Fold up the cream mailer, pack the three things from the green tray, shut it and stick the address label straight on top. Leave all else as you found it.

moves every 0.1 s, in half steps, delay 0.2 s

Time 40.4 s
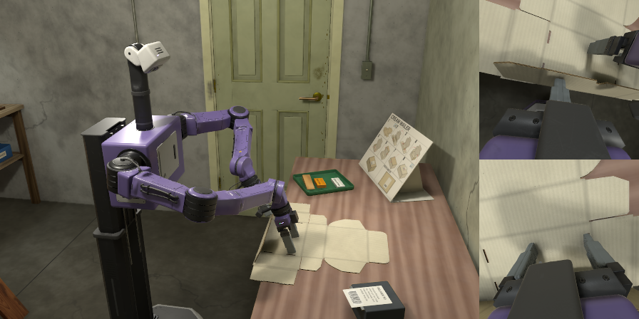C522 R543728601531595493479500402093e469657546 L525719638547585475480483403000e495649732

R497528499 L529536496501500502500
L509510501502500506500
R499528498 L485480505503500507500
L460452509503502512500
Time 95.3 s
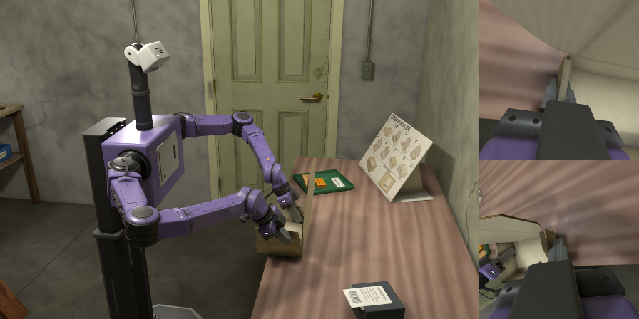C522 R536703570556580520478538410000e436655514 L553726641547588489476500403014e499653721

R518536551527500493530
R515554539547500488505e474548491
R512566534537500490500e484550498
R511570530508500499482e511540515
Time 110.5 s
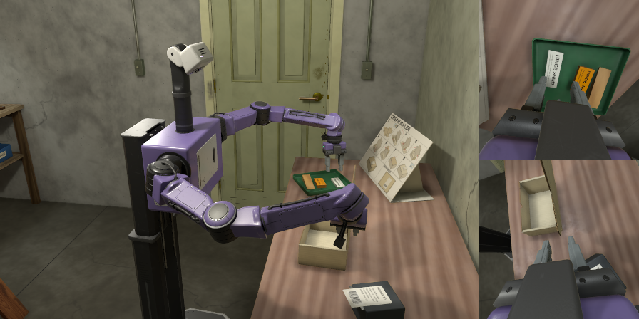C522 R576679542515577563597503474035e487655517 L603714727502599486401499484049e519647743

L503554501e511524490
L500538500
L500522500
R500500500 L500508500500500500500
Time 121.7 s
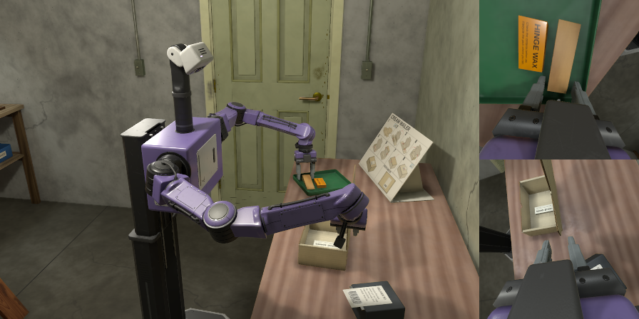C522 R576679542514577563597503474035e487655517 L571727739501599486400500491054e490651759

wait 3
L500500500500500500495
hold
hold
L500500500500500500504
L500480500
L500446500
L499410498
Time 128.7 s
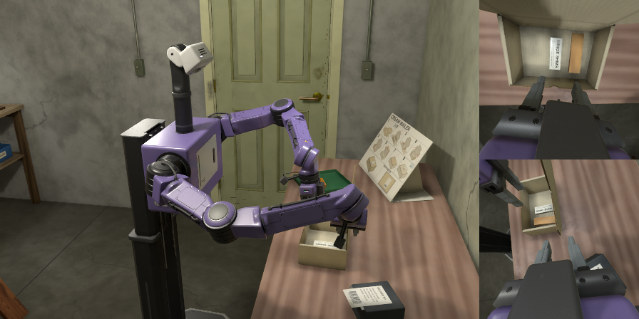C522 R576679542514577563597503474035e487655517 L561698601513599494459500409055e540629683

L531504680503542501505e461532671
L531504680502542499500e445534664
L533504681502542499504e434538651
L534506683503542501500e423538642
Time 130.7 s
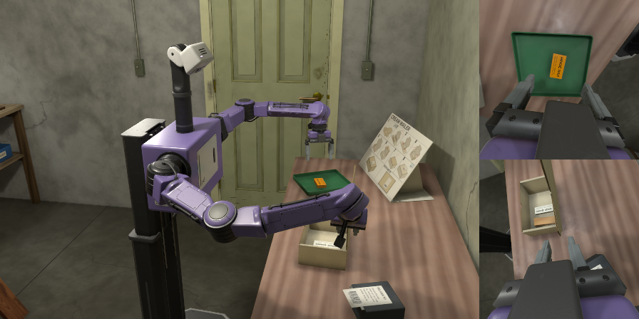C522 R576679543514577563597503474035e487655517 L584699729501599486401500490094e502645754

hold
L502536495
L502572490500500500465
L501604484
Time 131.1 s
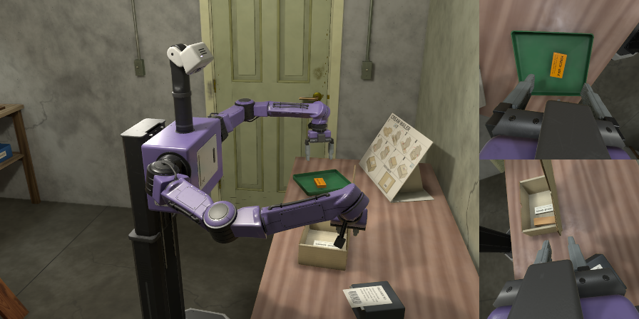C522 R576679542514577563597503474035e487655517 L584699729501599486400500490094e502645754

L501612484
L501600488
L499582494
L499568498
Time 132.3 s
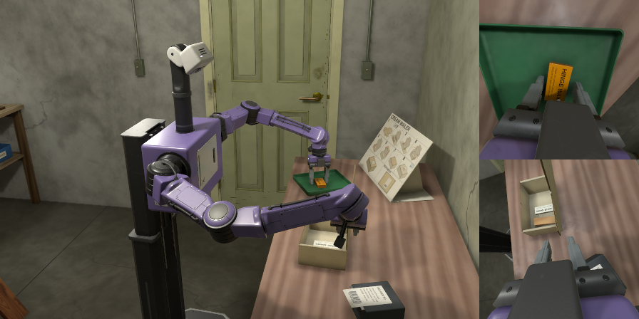C522 R576679542514577563597503474035e487655517 L585727726501599486400500490059e506648752

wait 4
L500500500500500500495
hold
L498500501500500500504
hold
L498480501
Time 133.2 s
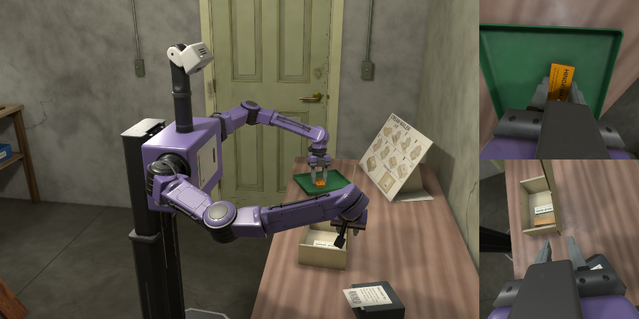C522 R576679542514577563597503474035e487655517 L585727726501599486400500490040e506648752

L500442500
L501408497
L499388494500498500500
L498392474500490500500
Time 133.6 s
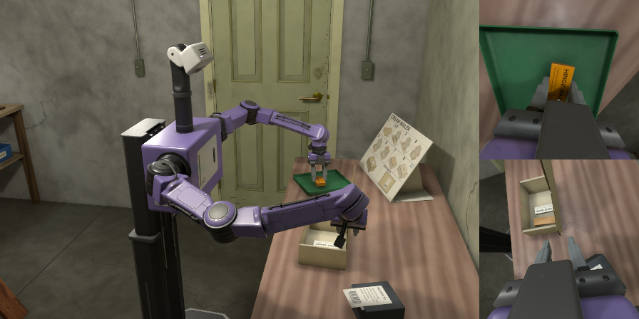C522 R576679542514577563597503474035e487655517 L585723726501599486400500490039e505648753

L496410441500478500500
Re498500501 L496436401501464502500e516496492
L496458362501452502500
L497474337500444500500
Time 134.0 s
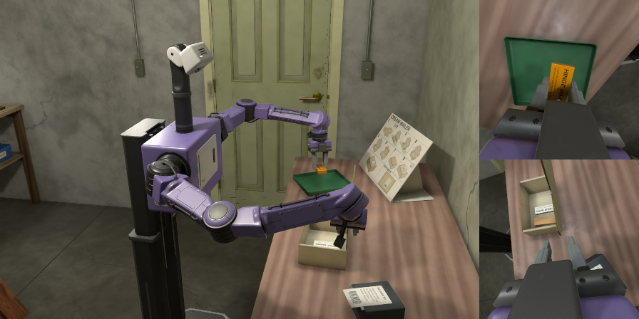C522 R576679542514577563597503474035e487655517 L584707722503599486401500484039e503646754

L495482325500440500500
L494484320497436499500
L492484319497436499500
L493482321497436499500e580474429
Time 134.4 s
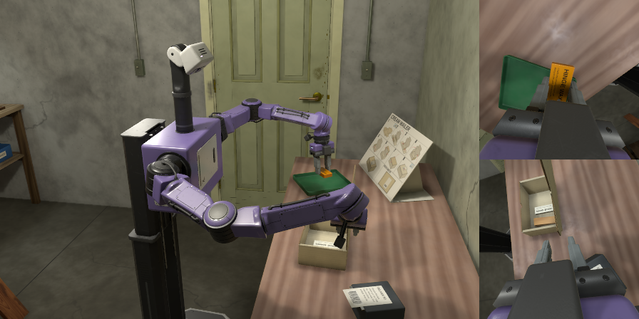C522 R576679542514577563597503474035e487655517 L584702697506599489410500456039e509644750

L493484321498436501500e585470413
L492484319498436501500e585466399
L494484319500434500500e585466381
L493484321499436498500
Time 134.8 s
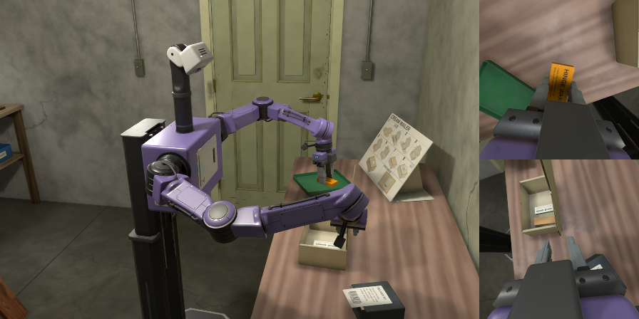C522 R576679542514577563597503474035e487655517 L583700669510599491431500428039e522640740

L490486325499440498500
L484492330499450498500e554466357
L478498336499462498500e542476359
L472510350497476499500e530490372
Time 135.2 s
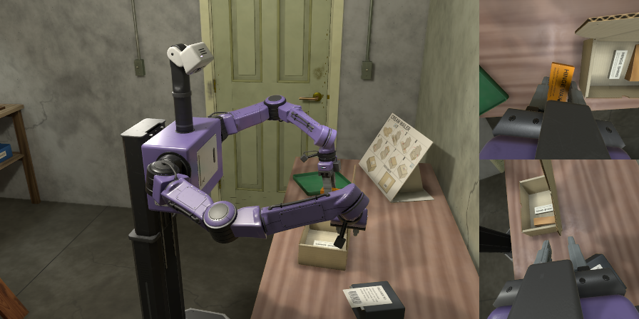C522 R576679542514577563597503474035e487655517 L582698641512599495459501409039e535634720

L470524369e522506390
L474546403
L483572441
L492594472
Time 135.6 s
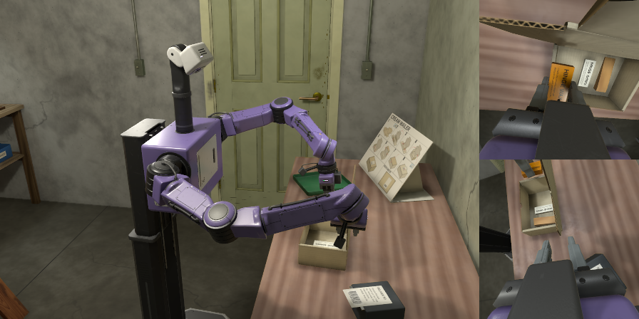C522 R576679542514577563597503474035e487655517 L578699617513599496471500404039e540631699

L499608494e509552482
L500602500500500500500e507554487
L501588502
L500570500
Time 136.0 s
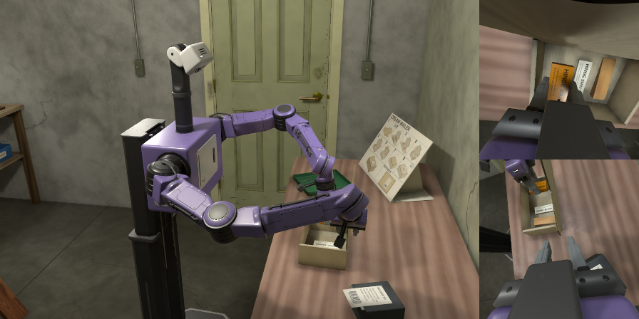C522 R576679542514577563597503474035e487655517 L576713612513599496472500404039e542637691

L500558500
L500544500
L501528502
hold
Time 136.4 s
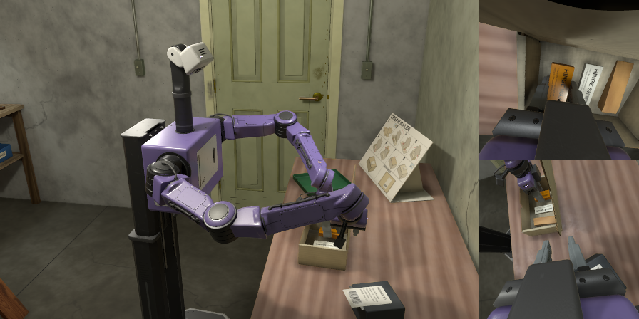C522 R576679542514577563597503474035e487655517 L576725612513599496472500404039e543643689

hold
hold
hold
L498500501500500500510
L500500500500500500509
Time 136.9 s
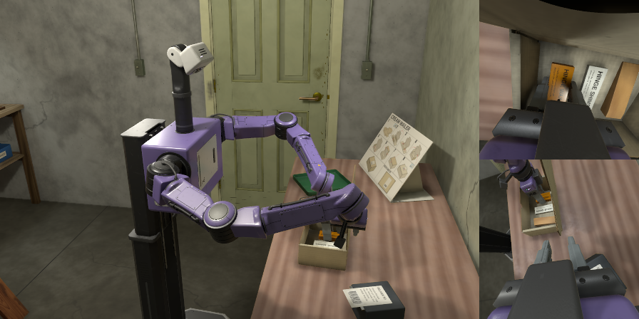C522 R576679542514577563597503474035e487655517 L576727612513599496472500404039e543645689

hold
hold
hold
hold
L498478501
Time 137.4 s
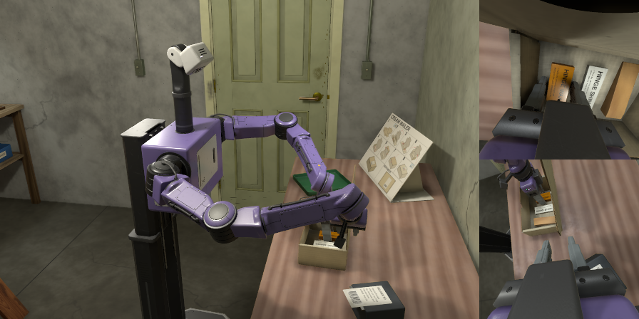C522 R576679542514577563597503474035e487655517 L576728612513599496472500404048e543645689

L498438501e499476512
L500400500
L500374500
L500368504e491436518
L501368511e489438522
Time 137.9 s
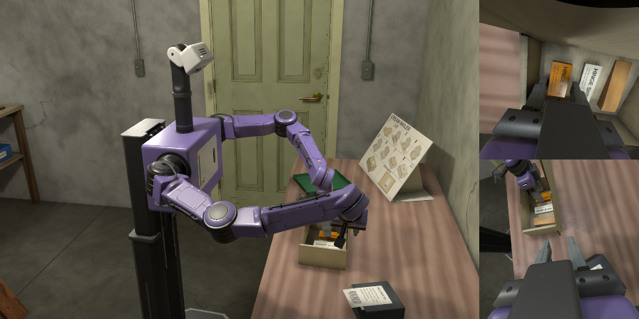C522 R576679542514577563597503474035e487655517 L576721612513599496472500404048e543642690

L504372529502500504494e487444532
L508376550e483446545
L512382570501500506490e480450558
L514384583501500506500e477454564
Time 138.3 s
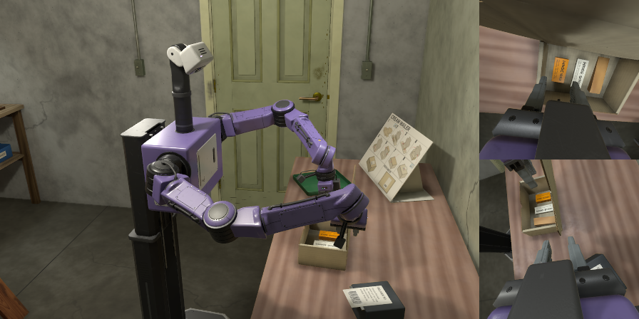C522 R576679542514577563597503474035e487655517 L576700613513599496472500404047e541632694

L516396579501508506500e479466558
L522412568500522504500
L528434544499542503500
L534458523496560500500
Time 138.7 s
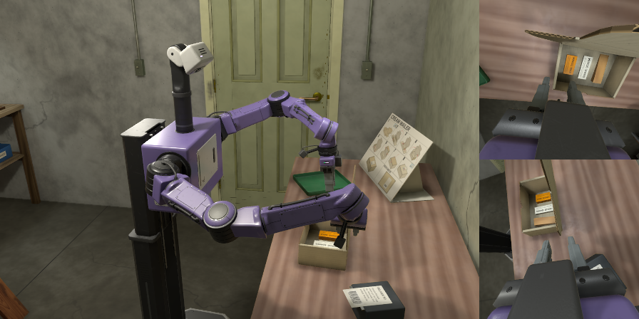C522 R576679542514577563597503474035e487655517 L578682625511599496471500404037e538624703

L539474505494574497497e507526505
L540484495491582496500e512536498
L541488492490586494500e514540493
L540488490490588494500e513536486
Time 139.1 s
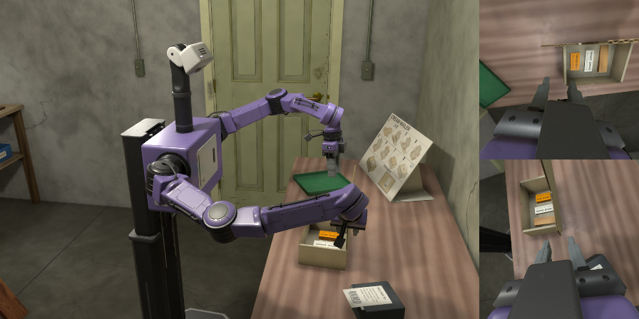C522 R576679542514577563597503474035e487655517 L583673630508599492446498416034e537625707

L540490490490588494500e514534479
L540488490490588494500
L540488490490588494500
L538488491490588494500
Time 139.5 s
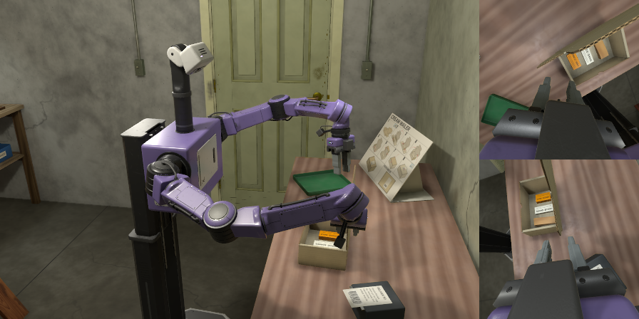C522 R576679542515577563597503474035e487655517 L589671629505599483414496450034e539631705

L537488492490588494500e512520453
L537488492490588494500e508518446
L530490493493574495500e506516447
L521494496495548496500
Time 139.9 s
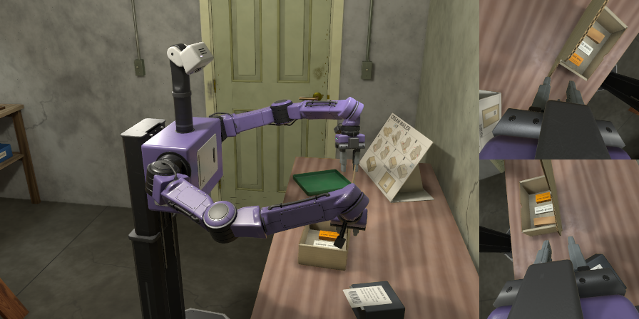C522 R576679542515577563597503474035e487655517 L596669627498597477400497495034e541634700

hold
hold
hold
hold
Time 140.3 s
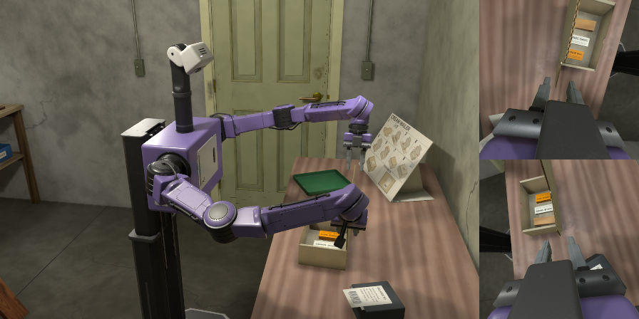C522 R576679542514577563597503474035e487655517 L600668627492597476404499527034e542636693

hold
R501522515498502496500 L497526499
R505542531499504494500 L494552501
R506556542 L494570501
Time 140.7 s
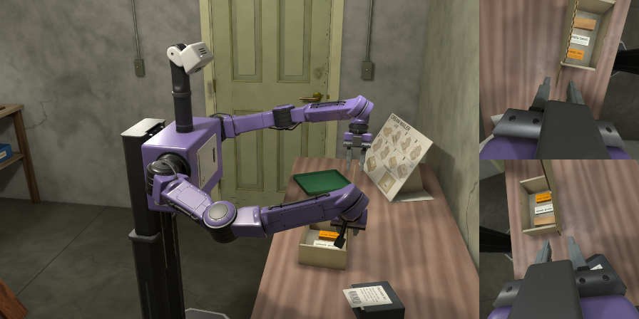C522 R576679542515577563597503474035e487655517 L600668627493597476404500528034e542636693

R510554545500502496494 L496570502499500498495
R511552544499500498500 L500566500
R511548539499500498496 L500562500500500500496
R508536528 L500544500
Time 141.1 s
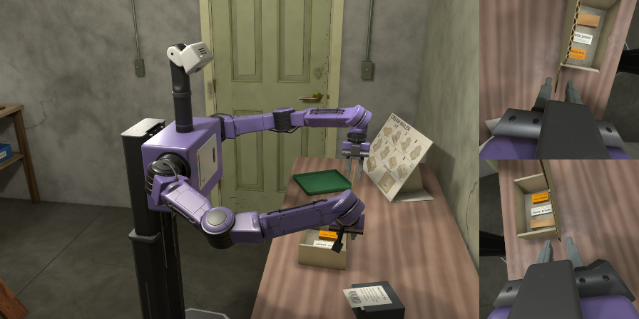C522 R577687548518577562596500472029e485659516 L599678627493597476404500528029e542640696

R503520514500500500475 L498526501500500500482
Le500510504
L498502501
hold
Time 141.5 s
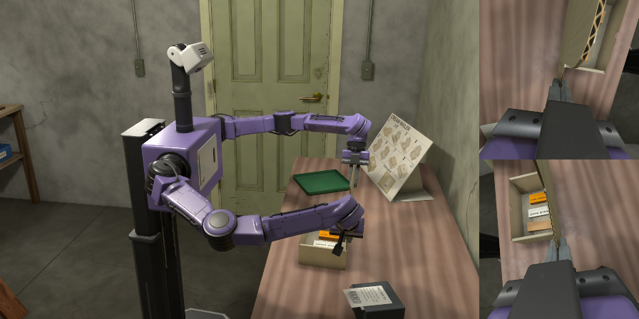C522 R579692553518577562596500473006e485661518 L599684627493597476404500528004e542643697

R499502503500504500500 L500500500498496501500
R491502509500526500500e466516475 L493500499500474500500
R481502515500550500500e433522454 L484500499500448500500
R473502521500570500500e413516441 L478498500500428500500
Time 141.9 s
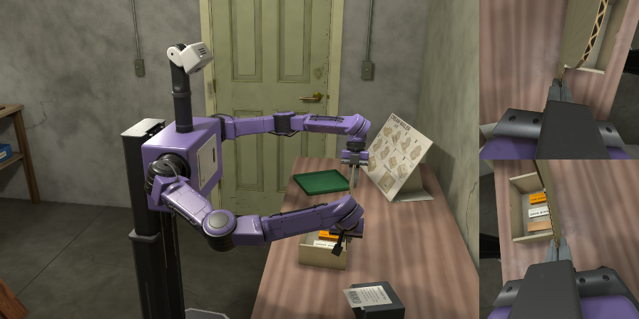C522 R578692553518577562596500472006e485662517 L599685627493597475404500527004e542644697

R466502525500580500500e410506443 L472500499498420501500
R468502530502582499500e419496452 L471500497498418501500
R470500534502584499500e436488463 L474500493498416501500
R475500538502584499500e458488477 L474500489498416501496
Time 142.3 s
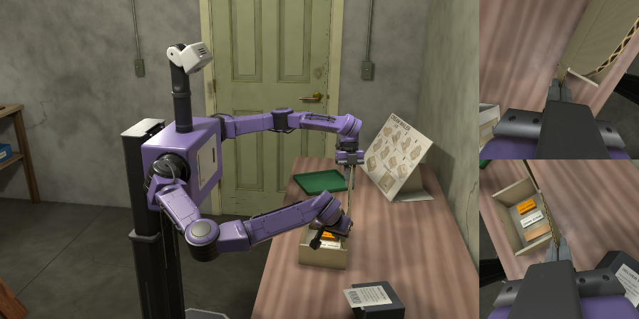C522 R574692555539577550579499439006e474664510 L596684627503597475400501491006e541642704

R478500541502584499500 L475500486498414501500
R483500541502584499500 L476500483498414501505e497474499
R486502539502580499500 L478502484498418501505e497472495
R492500529502558499500 L485502488498442501500e500482491
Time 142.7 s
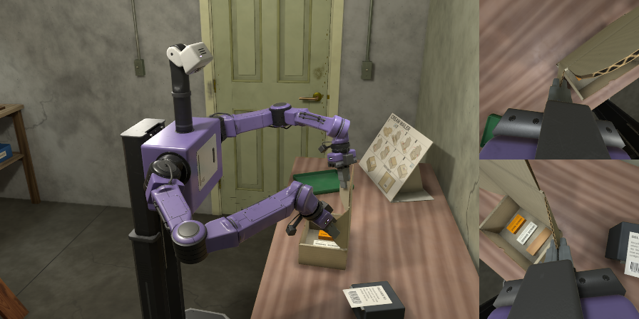C522 R570692560558577528545499410006e466662505 L592684626514597478415501448003e540639708

Le501490493
L497500495500488500500
hold
hold
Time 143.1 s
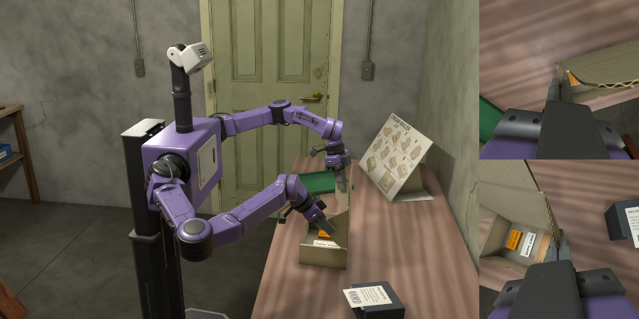C522 R569692564563577510516500401006e469661506 L589685624520596483435500424006e539635708

L499500498
R500500500 L500500500500500500500
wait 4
R502502512501524497500 L495502491499474498500
R506504524500548496500 L490502485497448495500
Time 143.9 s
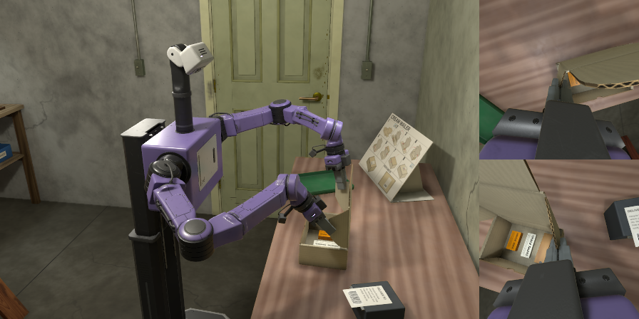C522 R569692564564577510515500401006e469661506 L589685624520596483436500423006e539635708

R507506535500568491500e570512545 L486504478495428494500e501474477
R508510537499574489500e579516556 L484506477494422492500e500472470
R502516535498564479500e563524551 L479514482489432483500e498478488
R494524528494548467500e537532537 L470520491487448471494e495482507
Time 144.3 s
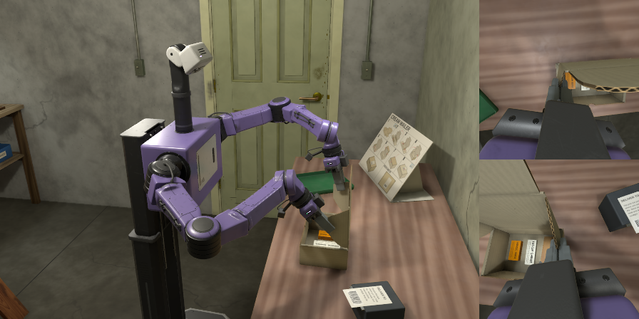C522 R569692567566575494491500400006e474662509 L588685622527596488457500410006e539633706

R483534520491528453500e504542516 L462528500484470456500e490492532
R475540513487512444500e480548501 L455536508485486445500e491504543
R474544507485500440500 L456542511485498440500
R476544506483494441500 L459544512487506441500
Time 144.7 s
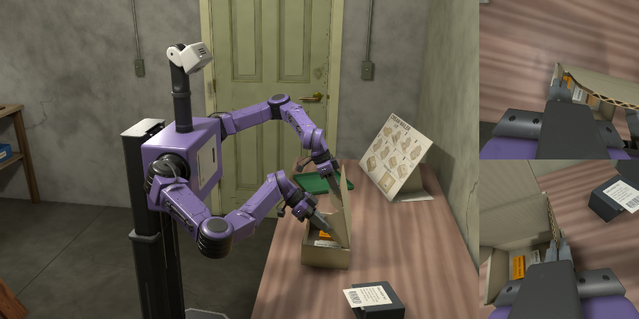C522 R568696571575561474466501406006e481666515 L583687621545589491483499401003e539629706

R479538504483488450500e473514487 L466540513490512451500
R482532505483486459500e503466489 L474536511495514460500
R487526500483484468500e537412497 L479530511500514469500
R492518497487488480500e544406502 L486520507501510479500
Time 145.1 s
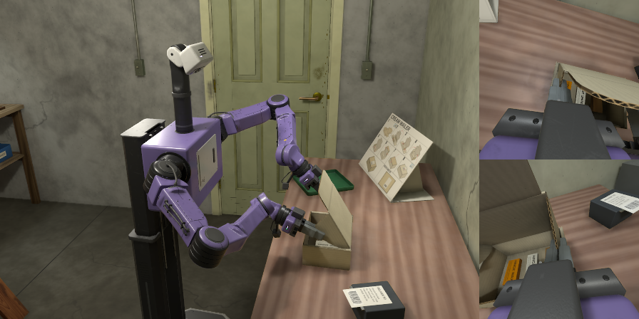C522 R564702572590533472470503405006e476672514 L577693623571569484480498402003e537632712

L491512505
R499504494
hold
hold
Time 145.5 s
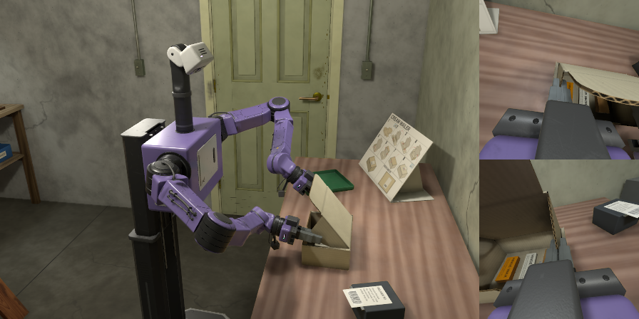C522 R563705572595521476476499403006e481661514 L575696624578560480475501403002e538635714

hold
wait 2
L497504499499502503518
hold
hold
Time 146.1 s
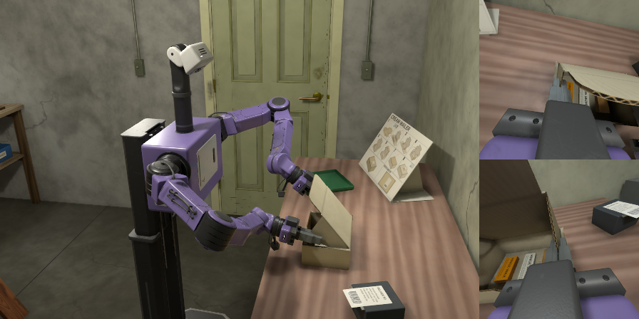C522 R563705571595521476476499403006e481659514 L575696624578560480475501403002e537635714

L500500500500500500500
L501498502
hold
L480488506504502512500
L445470515513504534500e485466523
L421450514521518545500e476452528
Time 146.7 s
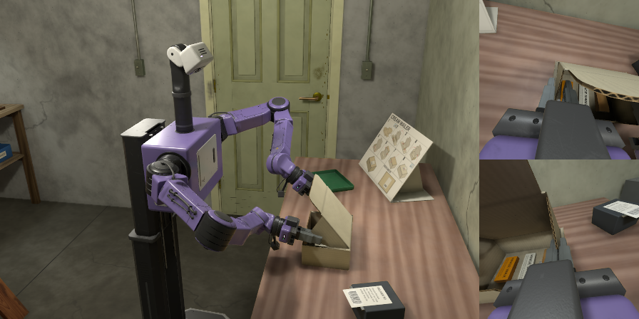C522 R563705571595521476476499403006e481659514 L575696624577560480474501403020e537635714

L420438501532536544500e477450525
L430434487535556533500e480456517
L441432474538570525500e487464505
L450432469538576521500e491468496
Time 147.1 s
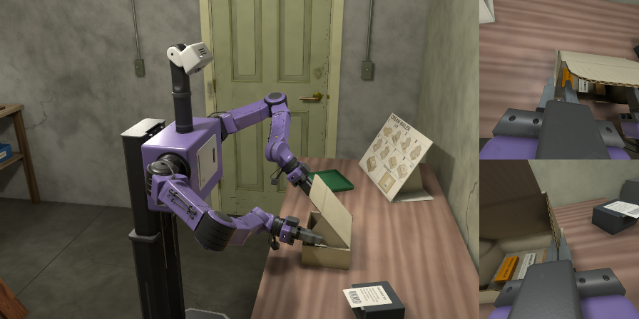C522 R563705571595521476476499403006e481659514 L566690626563575481467504406020e535629718

L452430469537578519500e496472484
L456432464536580517503e501474472
L463432459535580516500e507474461
L475434448532582510509e513480443
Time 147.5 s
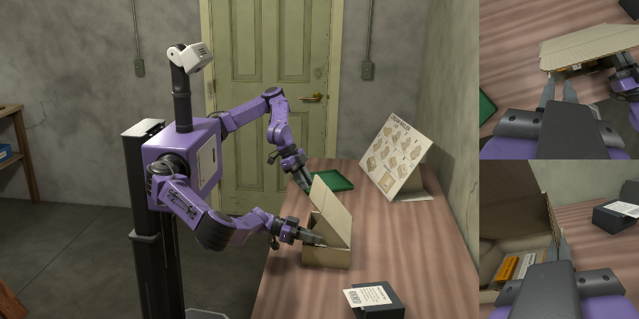C522 R563705571595521476476499403006e481659514 L557680622545586477433516427020e533624718

L489438431529584503500e519488429
L504442417524582499509e522494416
L516448409521580496500e523500405
L532460402516572496505e521508397
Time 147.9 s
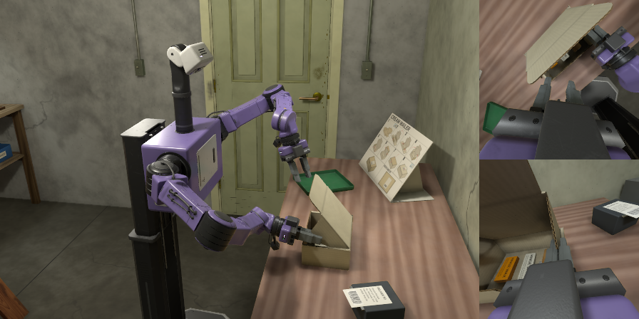C522 R563705571595521476476499403006e481659514 L552669614529593478408520466032e534620710

L554478395513560495500e518518387
L566496393509546495504e513524383
L569510394506534495500e507528384
L558524402503522489500e501530398
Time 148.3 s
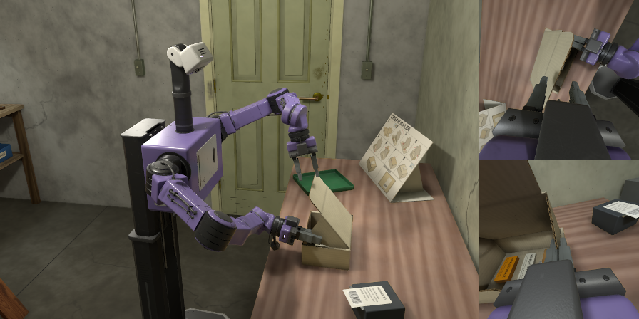C522 R563705571595521476476499403006e481659514 L556662599521595477403523508046e538621694

L539536414499512485500
L522536434496506484500
L511524460
hold
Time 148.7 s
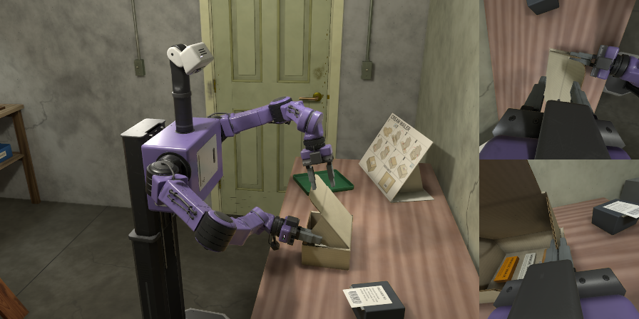C522 R563705571595521476476499403006e481659514 L566665583521595477406526523050e539625677

L502504495
hold
hold
hold
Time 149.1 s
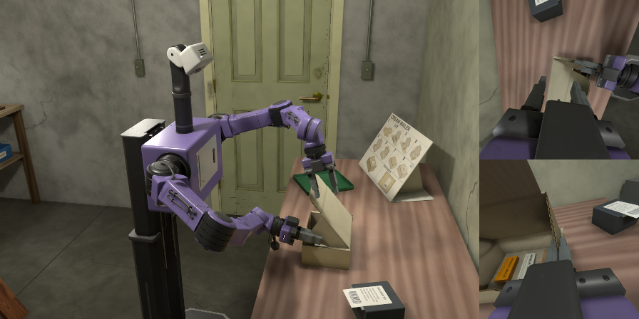C522 R563705571595521476476499403006e481660514 L567668578525594476408531524050e538627673

hold
L501500502
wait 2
L487512505
L473522509
L465534511
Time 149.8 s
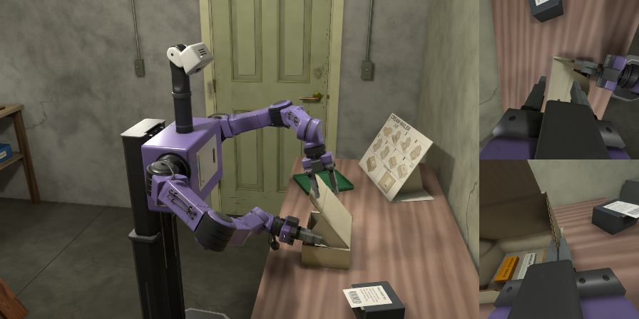C522 R563705571595521476476499403006e481660514 L567668578525594475408531524050e538627674

L464542510
L471548509e508520516
L476556506e509526509
L487562505e509530504
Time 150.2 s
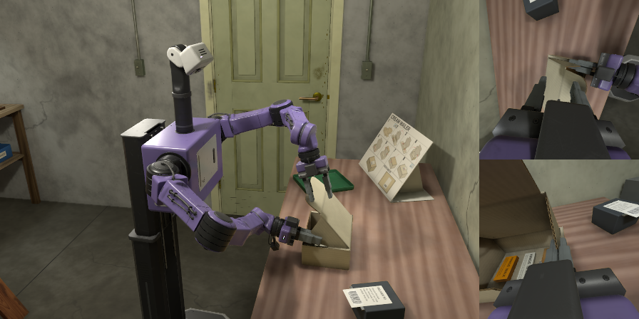C522 R563705571595521476476499403006e481660514 L562672580526593475408532524049e539627676

L496564502e508532503
L508562498
L518558495500500500486
L528556492
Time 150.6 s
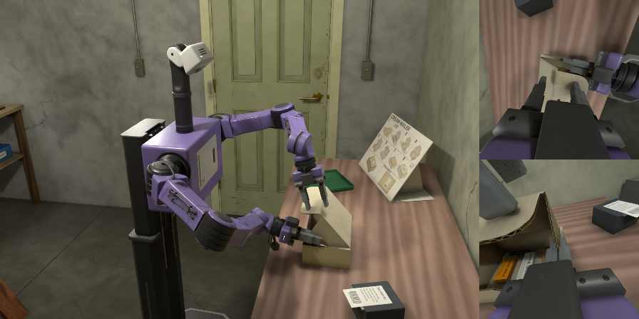C522 R563705571595521476476499403006e481660514 L560681580525594475408531524050e540631677

L536550490
L532544492
L522532495
hold
